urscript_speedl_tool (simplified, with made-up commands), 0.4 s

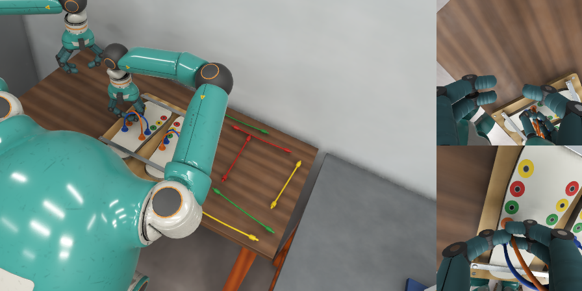R -145 916 844, 12 99 -2, 99 -12 -7, 0, tips 0 -6 130, 12 3 131, -12 7 132. L -296 818 936, 0 100 0, 88 1 48, 32, tips 0 25 130, 12 -24 130, -12 -23 130. Base. Camera 1752, 12 76 64, 99 -15 0

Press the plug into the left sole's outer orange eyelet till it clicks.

right: speedl(in_tool([0.002, -0.017, 0.048, 0.00, 0.00, 0.00]), a=5)
right: rq_move(255)
right: set_thumb([0.000, 0.009, -0.012])
right: set_index([0.000, -0.007, -0.009])
right: set_middle([0.000, -0.007, -0.009])
left: speedl(in_tool([0.000, 0.000, 0.000, 0.00, 0.00, 0.00]), a=5)
left: rq_move(191)
left: set_thumb([0.000, 0.000, 0.000])
left: set_index([0.000, 0.000, 0.000])
left: set_middle([0.000, 0.000, 0.000])
set_base([0.000, 0.000, 0.000])
